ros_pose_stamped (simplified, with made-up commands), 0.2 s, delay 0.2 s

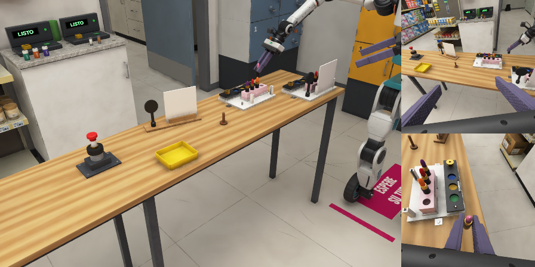R 431 -671 893, 59 -18 -79, -29 -96 0, 19. L 573 -57 1130, 32 -80 -50, -93 -37 0, 128. Base. Camera 1759 490 1531, -53 -68 -51, -77 64 -4
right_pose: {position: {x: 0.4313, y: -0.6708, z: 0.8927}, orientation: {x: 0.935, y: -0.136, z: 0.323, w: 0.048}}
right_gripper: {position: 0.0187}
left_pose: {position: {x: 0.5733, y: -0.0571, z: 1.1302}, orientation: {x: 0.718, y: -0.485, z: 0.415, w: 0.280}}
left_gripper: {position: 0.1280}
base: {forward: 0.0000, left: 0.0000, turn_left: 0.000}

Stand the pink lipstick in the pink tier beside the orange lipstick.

right_pose: {position: {x: 0.4829, y: -0.6079, z: 0.9125}, orientation: {x: 0.944, y: -0.051, z: 0.327, w: 0.018}}
right_gripper: {position: 0.0141}
left_pose: {position: {x: 0.5736, y: -0.0567, z: 1.1299}, orientation: {x: 0.718, y: -0.484, z: 0.415, w: 0.280}}
